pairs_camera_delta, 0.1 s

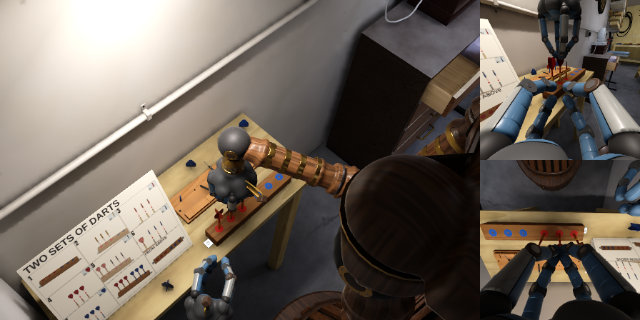R -25 116 1435, -4 56 83, -100 -1 -4, 4, tips 0 -12 178, 11 0 179, 0 11 178, -12 -1 179. L -60 292 1382, 18 -81 56, 72 -28 -64, 23, tips 0 21 179, 22 0 179, 0 -22 179, -21 0 179. Base. Camera 1431, 3 -54 -84

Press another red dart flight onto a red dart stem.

R: position x=+1 y=+2 z=+3 rotation rx=+0.0 ry=+0.1 rz=-0.1 grip=-4 thumb thumb_x=+0 thumb_y=+10 thumb_z=-6 index index_x=-15 index_y=-2 index_z=-9 middle middle_x=+0 middle_y=-13 middle_z=-8 ring ring_x=+15 ring_y=-2 ring_z=-8 | L: position x=+0 y=+0 z=+0 grip=+1 thumb thumb_x=+0 thumb_y=+0 thumb_z=+0 index index_x=+0 index_y=+0 index_z=+0 middle middle_x=+0 middle_y=+0 middle_z=+0 ring ring_x=+0 ring_y=+0 ring_z=+0 | base forward=+0 left=+0 turn_left=+0.0
